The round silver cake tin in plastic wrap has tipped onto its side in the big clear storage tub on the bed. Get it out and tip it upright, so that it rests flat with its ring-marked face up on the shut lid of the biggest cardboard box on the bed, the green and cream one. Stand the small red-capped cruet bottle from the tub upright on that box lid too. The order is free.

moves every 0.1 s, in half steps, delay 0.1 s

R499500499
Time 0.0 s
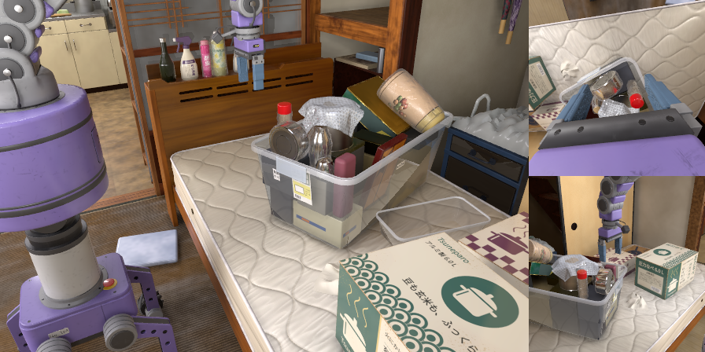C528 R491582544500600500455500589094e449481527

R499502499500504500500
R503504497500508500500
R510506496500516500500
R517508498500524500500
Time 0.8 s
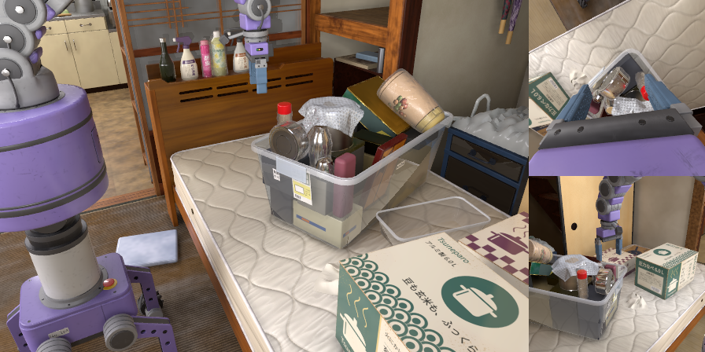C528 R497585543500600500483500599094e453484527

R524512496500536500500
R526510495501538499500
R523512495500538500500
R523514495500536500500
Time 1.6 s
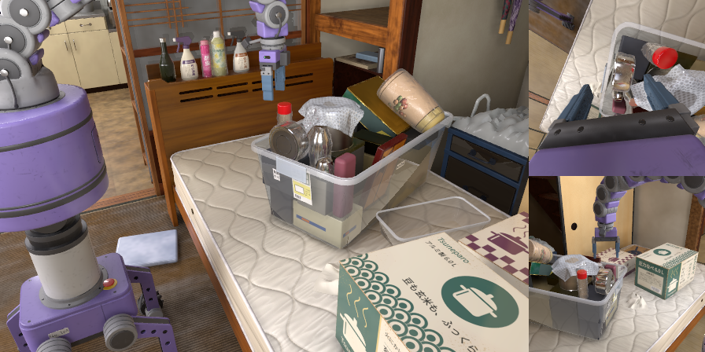C528 R508590542500600500539500592091e461494525

R530530494500536500500
R531536495501532499496
R528538495501524499500
R521528496500518497500
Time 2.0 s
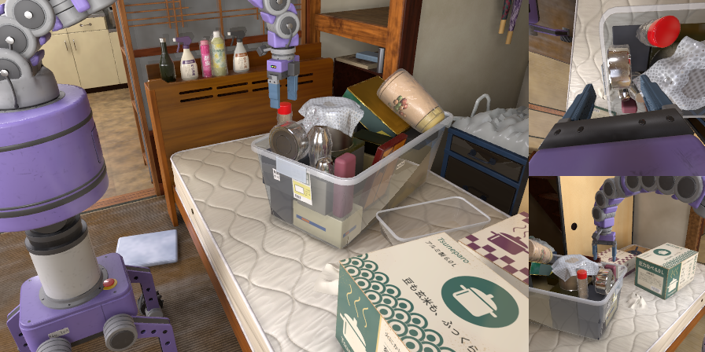C528 R515597541499600500561500579080e467503524

R509516497499510499500
R501506499
R500502500
hold
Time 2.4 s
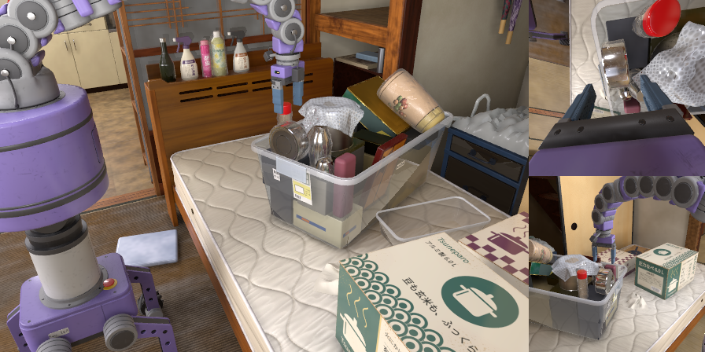C528 R518600540500600500566500575080e469508524

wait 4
R496502501
hold
R499500501
hold
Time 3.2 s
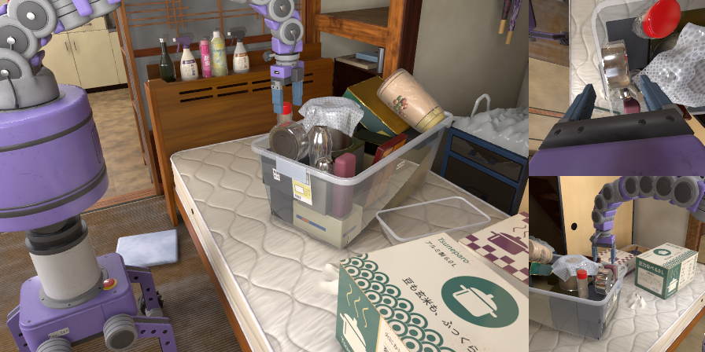C528 R517600541500600500566500575080e469508524

R499504499
R499514499
R497526500
R499538501
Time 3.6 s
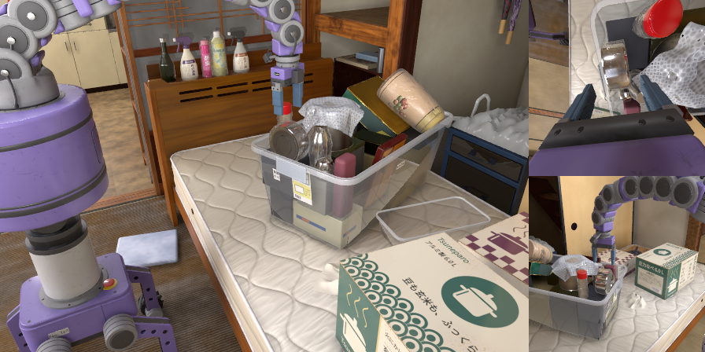C528 R518602541500600500566500575080e469509525

R499546501501502499497
R497550500
R497548500
R497540500
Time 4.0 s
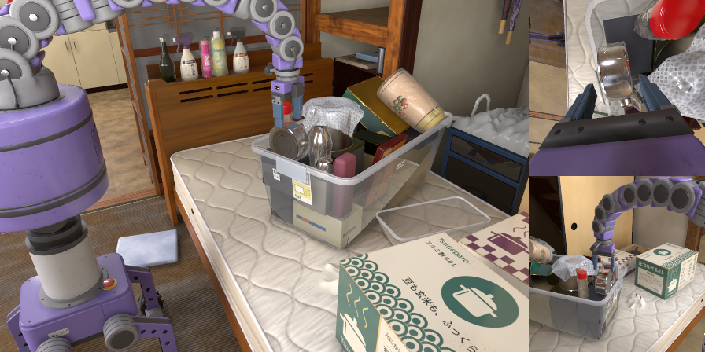C528 R517612541500600500567500574077e470516525

R497530500
R499514499
R500504500
R500500500500500500493
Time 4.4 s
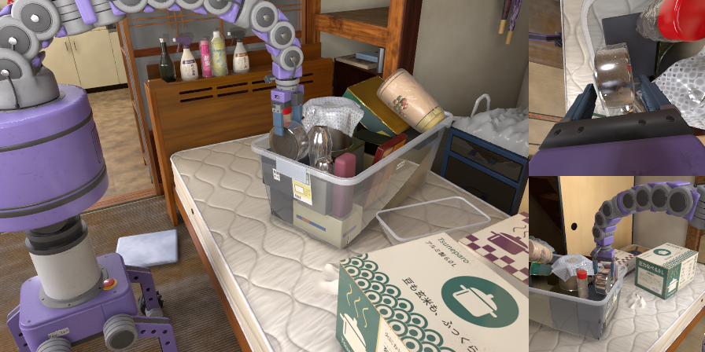C528 R517617541500600500567500574077e471520525

hold
R499500499500500500493
R499500499500500500493
R500500500500500500493
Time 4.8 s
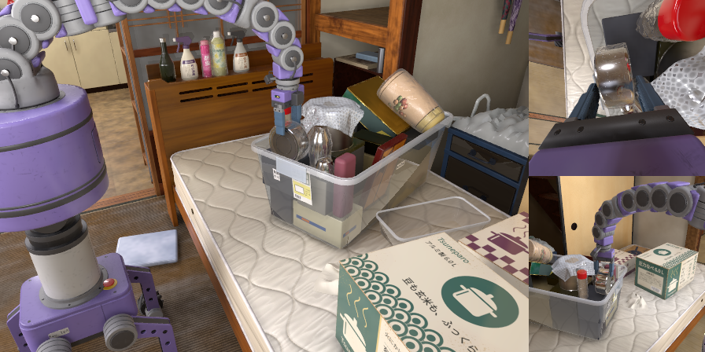C528 R517618541500600500567500574066e471521525

R499500501500500500493
R497500500500500500493
R499500499500500500493
R499500499500500500493
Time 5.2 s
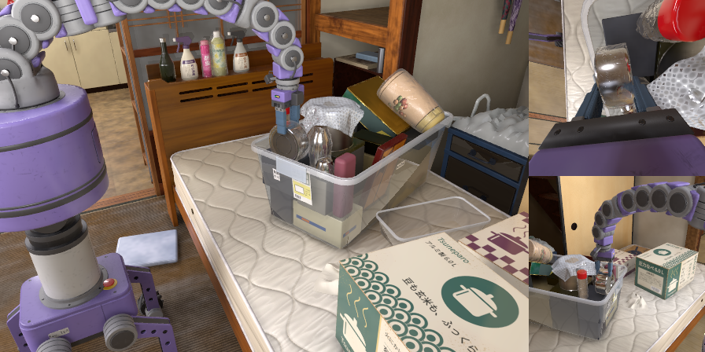C528 R517617541499600500567500574052e471521525

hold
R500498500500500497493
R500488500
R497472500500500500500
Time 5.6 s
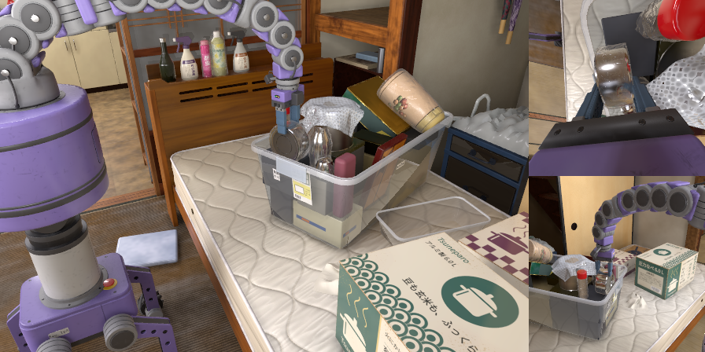C528 R518617541500600500567500574051e471520525

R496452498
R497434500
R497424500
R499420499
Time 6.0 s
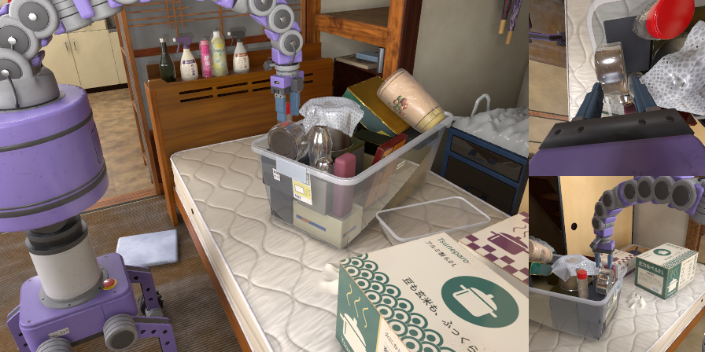C528 R518607541501600500567499574051e469512525

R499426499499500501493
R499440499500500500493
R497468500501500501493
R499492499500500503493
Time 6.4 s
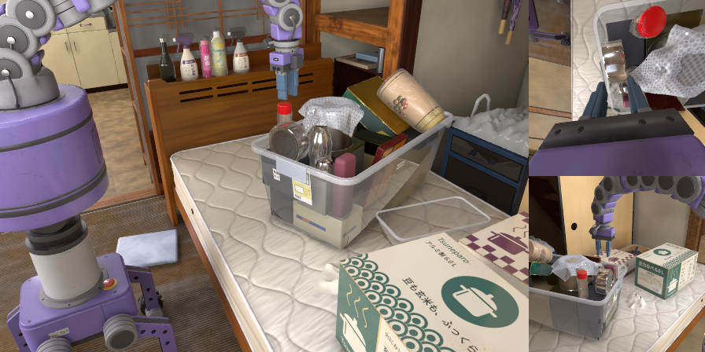C528 R517590541501600500567499574034e467501524

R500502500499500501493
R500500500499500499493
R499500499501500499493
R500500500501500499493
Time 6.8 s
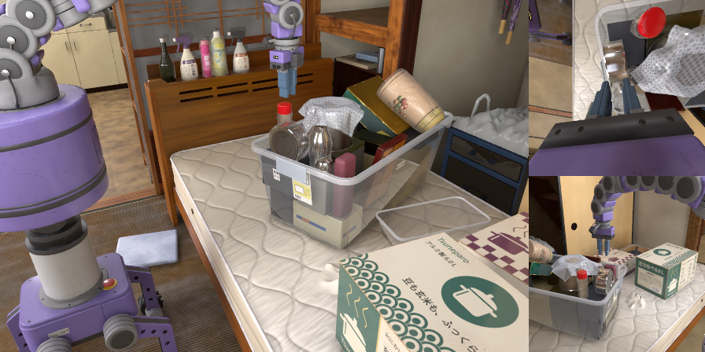C528 R517590541500600500567500575023e467501524

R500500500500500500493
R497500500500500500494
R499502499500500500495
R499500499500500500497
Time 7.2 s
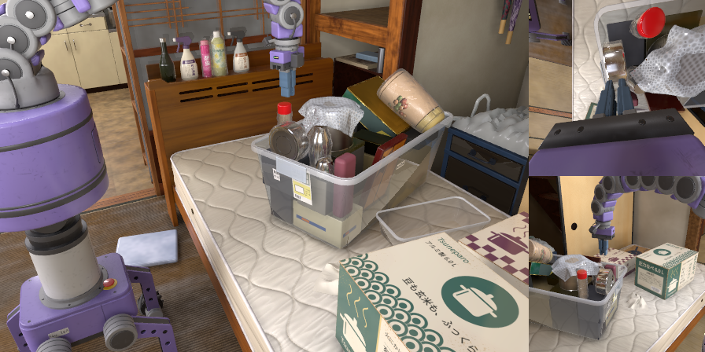C528 R517590541500600500567500575006e467501524

R499500501500500500540
R499506501500500500540
R499516499500500500540
R499524499500500500540
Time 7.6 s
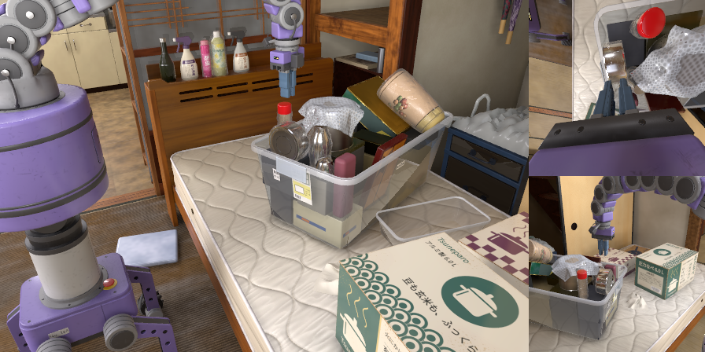C528 R518591541500600500567500575018e467501524

R499526499500500500540
R497528500500500500540
R496530498500500500539
R496532498
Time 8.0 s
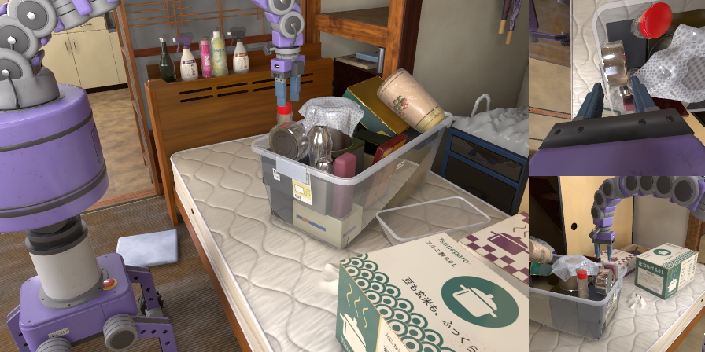C528 R518597541499600500567500575054e468505525

R497530497
R499530499
R499530499500500497500
R497532500
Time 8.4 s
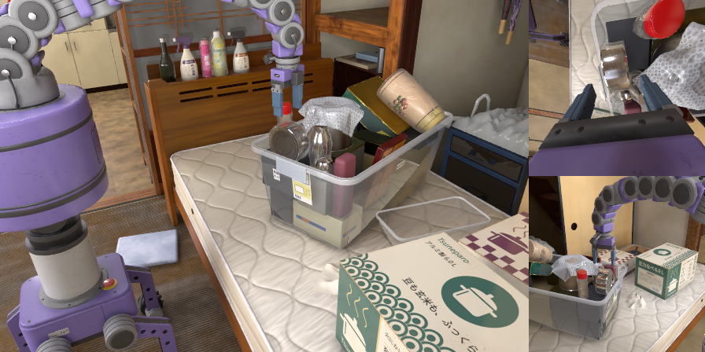C528 R517603541499600500567500575080e469510525

R497534500
R497542500
R499548499500500500496
R499544499
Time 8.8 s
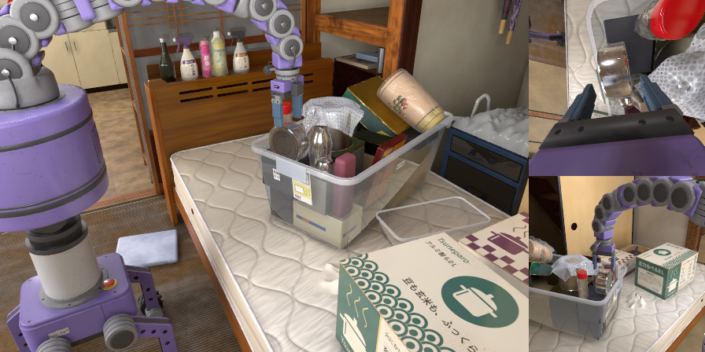C528 R517612541500600500567500575080e470515525

R499534499
R497520500
hold
hold
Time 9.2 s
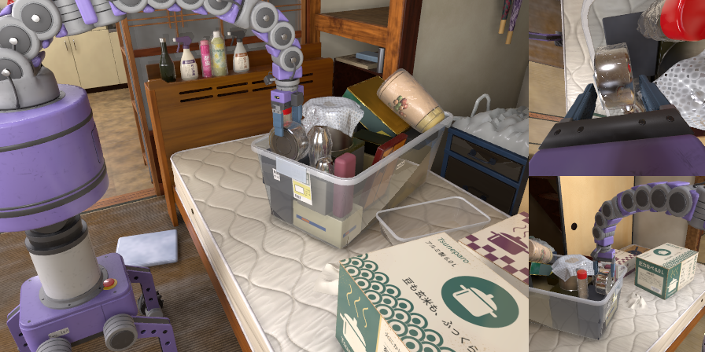C528 R517618541500600500567500575076e471521526

R500498500500500500493
hold
R499500499500500500493
hold
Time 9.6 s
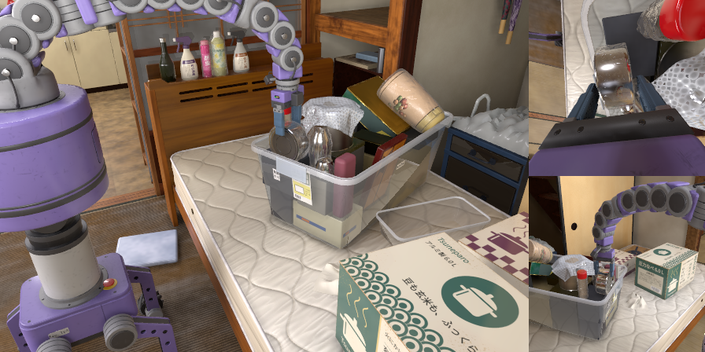C528 R517618541500600500567500575065e471521526

R499502499500500500493
hold
R499500501501500499493
hold
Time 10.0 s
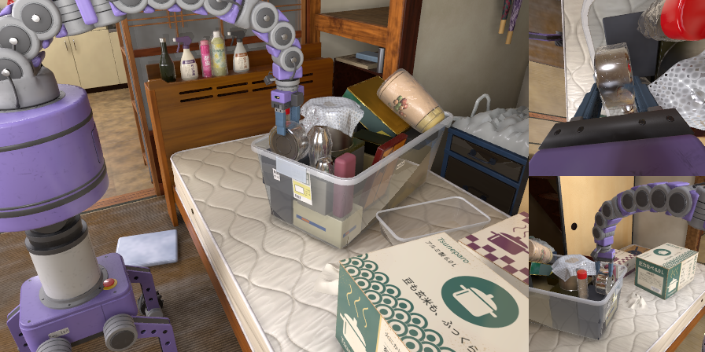C528 R517618541500600500567500575051e471521526

R499500499500500500493
hold
R499494499500500500493
R497482500
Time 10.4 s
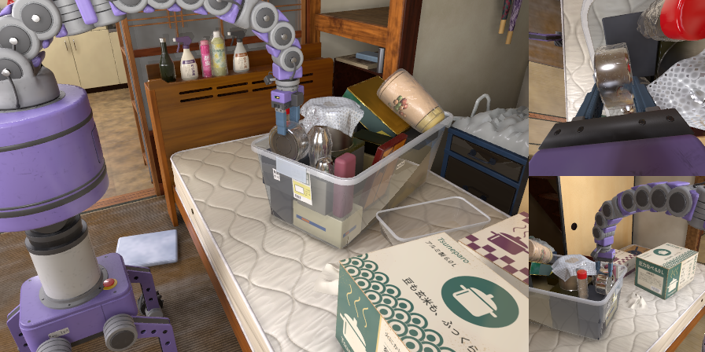C528 R517618541500600500567500575051e471521525

R497464500
R497446500
R497432500
R500422500
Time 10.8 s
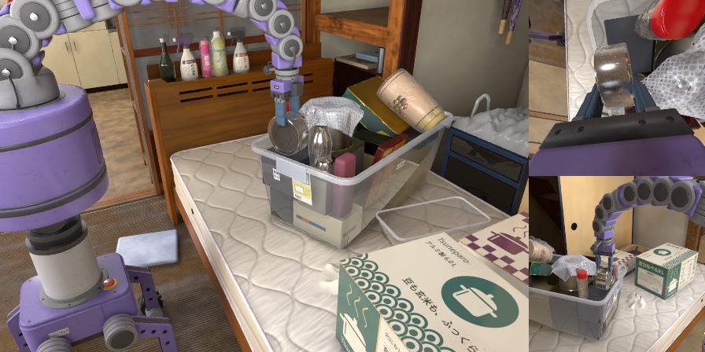C528 R517608541500600500567500575051e470514525

R499420499
R497426500
R499436501
R499454501
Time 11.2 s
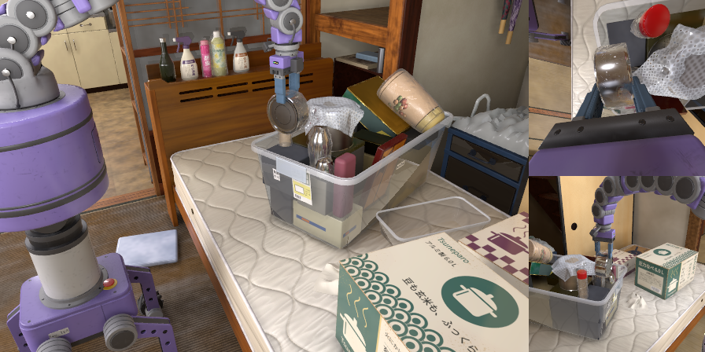C528 R517592541500600500567500575051e467503524

R499472499
hold
hold
hold
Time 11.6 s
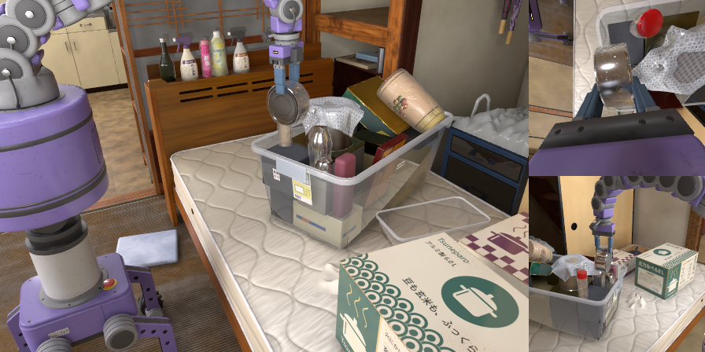C528 R517586540500600500567500575051e466498524

hold
B500498500
B500489500
B500477500
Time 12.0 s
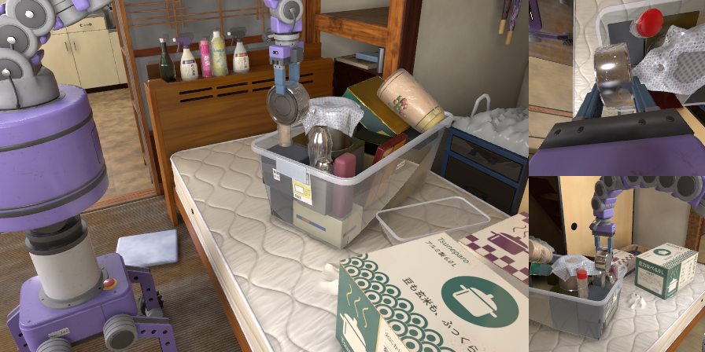C528 R517587540500600500567500575051e466498524

B500464500
B500453501
B500445501
B500439500
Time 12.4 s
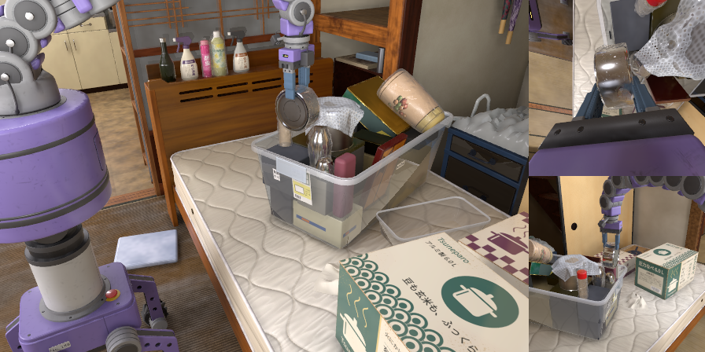C528 R523587528500600500567500575051e473499510

B500438500
B500439501
B500442501
B500447500
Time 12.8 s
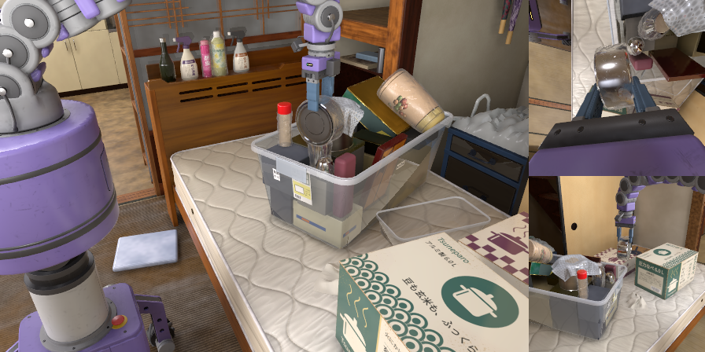C528 R538587500500600501566500575051e485499486

B500454500
B500464500
B500476500
B500488501
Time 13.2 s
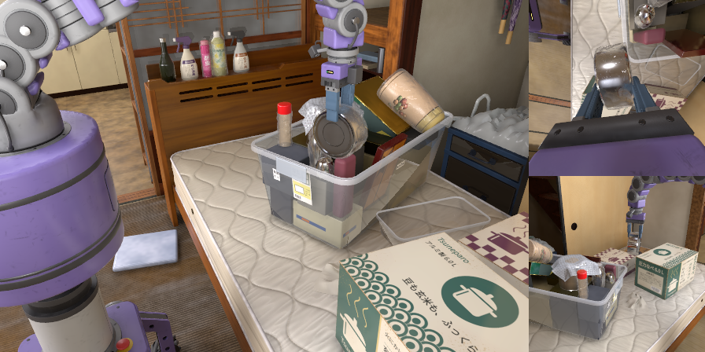C528 R546586481500600502567499575051e494499469

hold
hold
hold
hold
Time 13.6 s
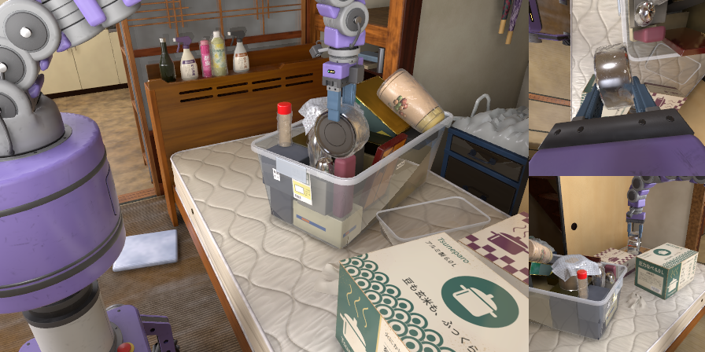C528 R546586482500600500566499575051e494498469

hold
R506504495
hold
hold
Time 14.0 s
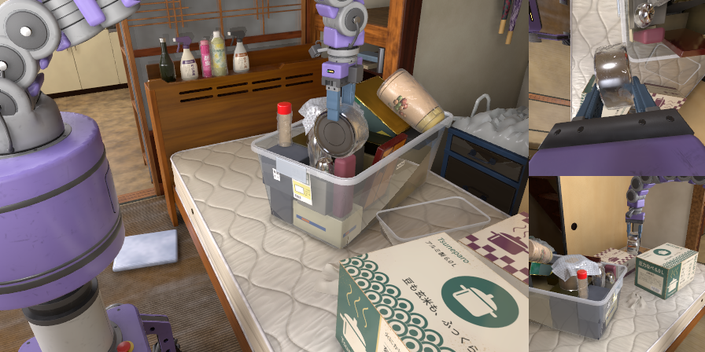C528 R546586483500600500566500575051e495499468

hold
R502504496499496499500
R505508490499488496500
R506514480499480493500
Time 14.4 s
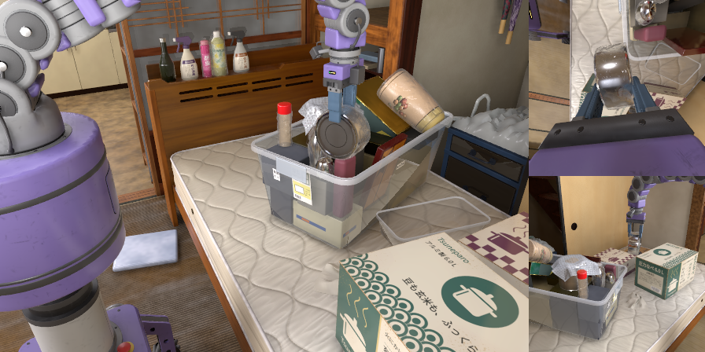C528 R547587481501600500564499576051e495499467

R508520471497474491500
R508524465495470491500
R512522464495466489500
R511522462496464487500
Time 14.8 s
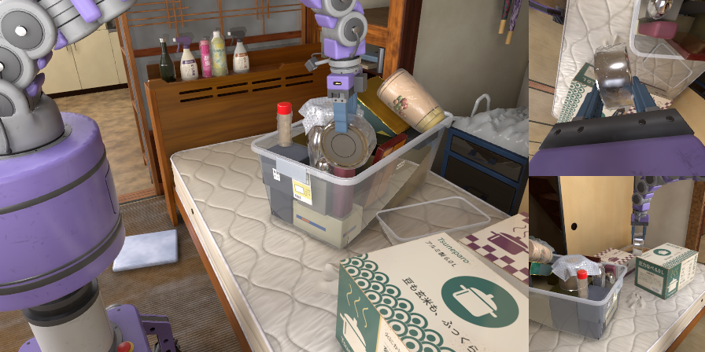C528 R548590475507600499550497587051e494498464

R510522458496464487500
R511520462493464487500
R507524463493464487500
R507522463493466487500
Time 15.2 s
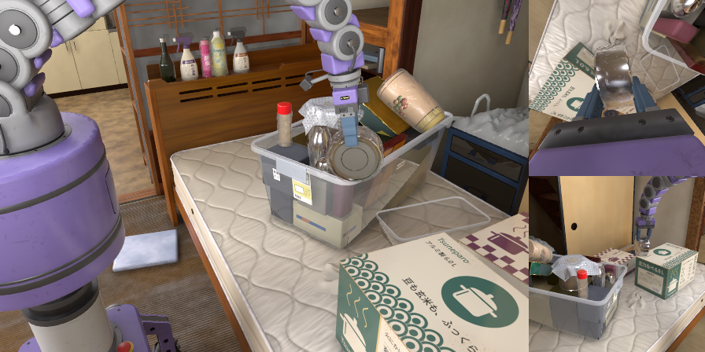C528 R551595465518598499520497598051e493497458

R505522462493466487500
R508520465495466486500
R504522466493466487500
R504520466492466486500
